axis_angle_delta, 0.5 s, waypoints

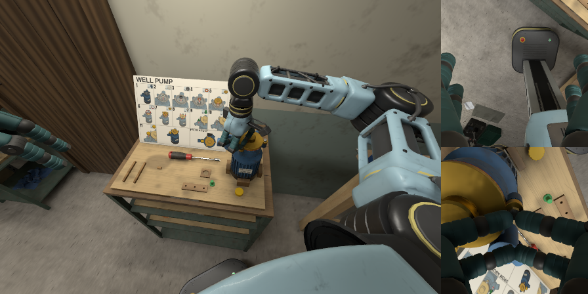R 414 -219 1008, 0 0 -100, -42 91 0, 1, tips 19 -9 109, 19 9 109, -19 6 107, -19 -6 107. L 362 196 1205, 0 0 -100, 0 -100 0, 112, tips 19 66 131, 19 -66 131, -19 -66 131, -19 66 131. Base. Head -24 49. Camera 125 -32 1391, 60 -27 -75, -41 -91 0

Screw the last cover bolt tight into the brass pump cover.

right position: 0.1 -0.6 -0.1; rotation: 0.00 0.00 -1.00 20.0; gripper: 0.0; thumb: 0.0 0.6 -0.4; index: 0.0 -0.8 -0.6; middle: 0.0 -0.5 -0.4; ring: 0.0 0.6 -0.4
left position: 0.0 0.0 0.0
base: 0.0 0.0 0.0
